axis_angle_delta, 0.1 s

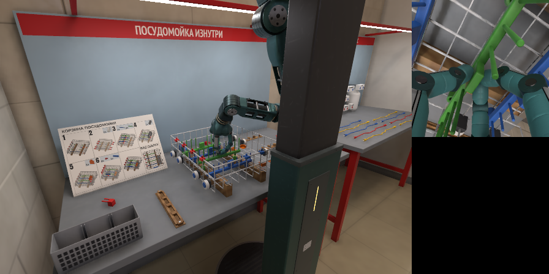R 212 122 126, 4 -1 -100, -100 -1 -4, 5, tips 0 -17 152, 7 4 148, -7 4 148. Base. Camera -478 595 505, 81 -47 -34, -51 -86 -4

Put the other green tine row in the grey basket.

position: 0.1 0.1 -0.2; rotation: 0.59 0.40 -0.70 0.1; gripper: 0.1; thumb: 0.0 2.2 -1.2; index: -1.6 -0.9 -1.3; middle: 1.6 -0.9 -1.2
base: 0.0 0.0 0.0
